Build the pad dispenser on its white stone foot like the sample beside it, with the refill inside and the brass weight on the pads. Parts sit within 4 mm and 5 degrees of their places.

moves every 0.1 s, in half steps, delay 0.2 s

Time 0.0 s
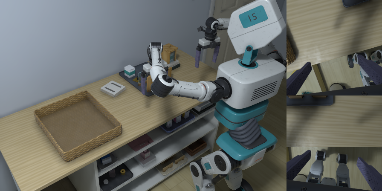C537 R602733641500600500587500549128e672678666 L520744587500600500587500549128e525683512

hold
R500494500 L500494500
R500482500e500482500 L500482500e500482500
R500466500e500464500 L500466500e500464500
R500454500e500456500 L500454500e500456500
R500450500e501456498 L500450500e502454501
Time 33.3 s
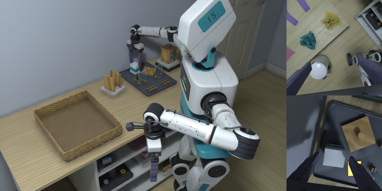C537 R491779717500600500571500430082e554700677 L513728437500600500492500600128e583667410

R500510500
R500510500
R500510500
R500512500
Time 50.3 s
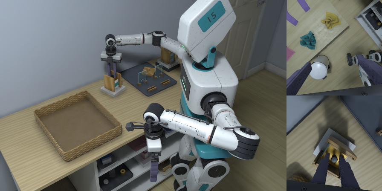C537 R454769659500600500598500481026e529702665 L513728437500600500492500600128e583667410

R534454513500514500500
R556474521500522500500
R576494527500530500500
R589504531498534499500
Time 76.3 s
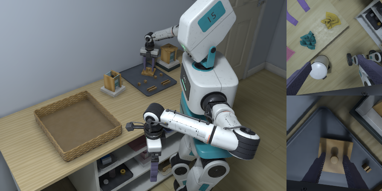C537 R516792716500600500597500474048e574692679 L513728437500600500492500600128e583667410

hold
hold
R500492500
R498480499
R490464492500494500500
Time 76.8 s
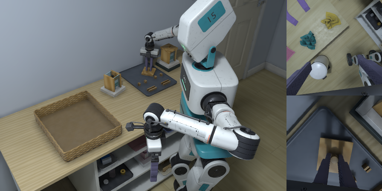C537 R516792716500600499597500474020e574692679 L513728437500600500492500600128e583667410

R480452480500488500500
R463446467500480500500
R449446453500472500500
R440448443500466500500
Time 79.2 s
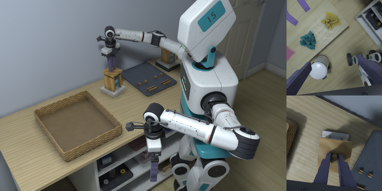C537 R454756658501600500559500581020e527703664 L513728437500600500492500600128e583666410

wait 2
R500502500
R500504500
R500506500
R501508498
R501510498
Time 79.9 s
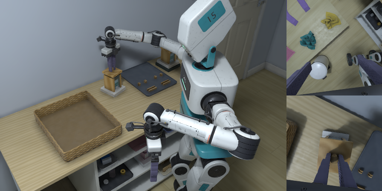C537 R454757658501600500559500581020e527703664 L513728437500600500492500600128e583666410

R500510500
R500510500
R500510500
R500510500
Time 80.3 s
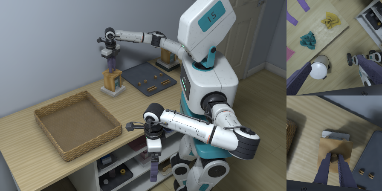C537 R454759658501600500559500581020e528703664 L513728437500600500492500600128e583666410

R500508500
R500506500
R500506500
hold
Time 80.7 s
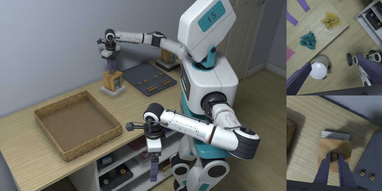C537 R454761658501600500559500581020e528704664 L513728437500600500492500600128e583666410

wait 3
R500500500500500500520
R500498500500500500540
R500492500500500500540
R500482500500500500540
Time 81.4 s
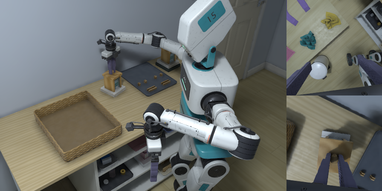C537 R454762658500600500559500581020e528704664 L513728437500600500492500600128e583666410

R500466500500500500540
R501450498500500500540
R506438496500500500540
R513432494500500500540
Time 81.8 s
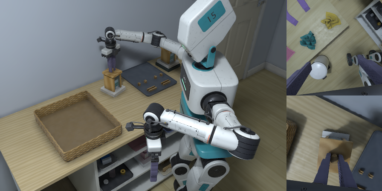C537 R454756658500600500559500581021e528703664 L513728437500600500492500600128e583666410

R525432490
R534440485
R534460485
R531478486
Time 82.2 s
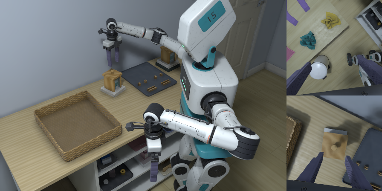C537 R458742656500600500559500581060e528699664 L513728437500600500492500600128e583666410

R523494490e517490513 L500500500
R513506494e512490509
Re506498507
hold
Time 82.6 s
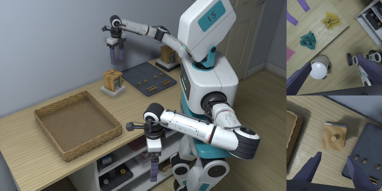C537 R464737654500600500559500581070e532697667 L513728437500600500492500600128e583666410

hold
hold
hold
hold
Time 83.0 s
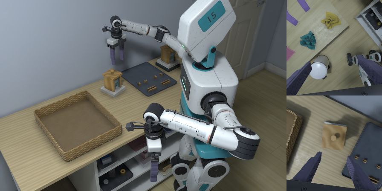C537 R464738653500600500559500581070e533696668 L513728437500600500492500600128e583667410

hold
hold
hold
hold
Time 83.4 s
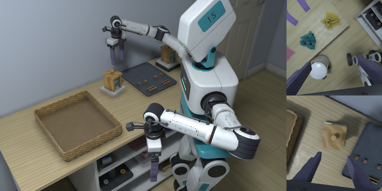C537 R464738653500600500559500581070e533696668 L513728437500600500492500600128e583667410

hold
hold
hold
hold
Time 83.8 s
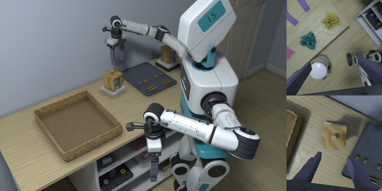C537 R464738653500600500559500581070e533696668 L513728437500600500492500600128e583667410

done
